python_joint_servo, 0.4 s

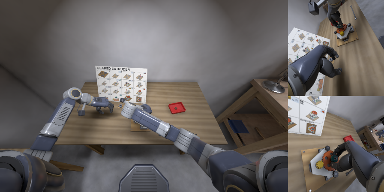R joints -11 36 -53 75 -9 -106 99, 470 4 98, 0 0 -100, 72 -70 0, 24, tips 16 27 125, 25 65 126, 6 66 125, -10 43 56, -22 42 51. L joints 65 47 -71 81 77 -80 -65, 477 260 127, 0 0 -100, -35 94 0, 39, tips 15 -20 124, 24 -74 125, 6 -73 125, -10 -40 66, -22 -39 60. Torso joints 716. Base. Head 0 50. Camera 111 2 733, 64 0 -77, 0 -100 0
right.servo_j([-0.194, 0.630, -0.926, 1.314, -0.154, -1.857, 1.722])
right.gripper.move(0.024)
right.move_thumb(0.016, 0.027, 0.125)
right.move_index(0.025, 0.065, 0.126)
right.move_middle(0.006, 0.066, 0.125)
right.move_ring(-0.010, 0.043, 0.056)
right.move_little(-0.022, 0.042, 0.051)
left.servo_j([1.131, 0.816, -1.247, 1.407, 1.346, -1.396, -1.134])
left.gripper.move(0.039)
left.move_thumb(0.015, -0.020, 0.124)
left.move_index(0.024, -0.074, 0.125)
left.move_middle(0.006, -0.073, 0.125)
left.move_ring(-0.010, -0.040, 0.066)
left.move_little(-0.022, -0.039, 0.060)
torso.move(0.716)
base.move(0.000, 0.000, 0.000)
head.move(0.000, 0.873)

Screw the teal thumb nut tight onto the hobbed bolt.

right.servo_j([0.112, 0.518, -1.124, 1.553, -0.144, -1.563, 1.229])
right.gripper.move(0.034)
right.move_thumb(0.016, 0.022, 0.125)
right.move_index(0.024, 0.072, 0.126)
right.move_middle(0.006, 0.071, 0.125)
right.move_ring(-0.010, 0.042, 0.058)
right.move_little(-0.021, 0.041, 0.051)
left.servo_j([1.131, 0.816, -1.247, 1.409, 1.345, -1.396, -1.132])
left.move_little(-0.021, -0.039, 0.059)
